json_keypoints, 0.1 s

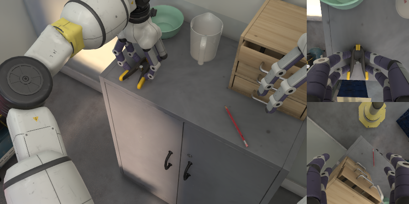R 675 0 249, 0 0 -100, -46 89 0, 202, tips 29 -117 235, 29 116 235, -29 116 235, -29 -116 235. L 836 539 28, 0 0 -100, -24 -97 0, 46, tips 29 35 235, 29 -36 235, -29 -43 235, -29 42 235. Camera 1 220 985, 57 19 -80, 29 -96 -2
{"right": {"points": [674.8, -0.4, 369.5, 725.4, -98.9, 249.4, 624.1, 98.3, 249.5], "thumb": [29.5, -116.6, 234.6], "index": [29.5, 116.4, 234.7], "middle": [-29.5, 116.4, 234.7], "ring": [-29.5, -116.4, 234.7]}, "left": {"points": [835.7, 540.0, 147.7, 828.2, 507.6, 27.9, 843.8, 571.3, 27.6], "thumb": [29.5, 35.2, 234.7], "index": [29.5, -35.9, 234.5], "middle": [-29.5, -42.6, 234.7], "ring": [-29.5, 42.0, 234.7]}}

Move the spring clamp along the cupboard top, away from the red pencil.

{"right": {"points": [674.9, -0.3, 369.4, 725.5, -98.9, 249.3, 624.2, 98.3, 249.4]}, "left": {"points": [835.4, 539.7, 146.4, 828.5, 508.8, 26.5, 843.4, 569.9, 26.3], "thumb": [29.5, 35.8, 234.7], "index": [29.5, -36.5, 234.5], "middle": [-29.5, -43.2, 234.7], "ring": [-29.5, 42.6, 234.7]}}
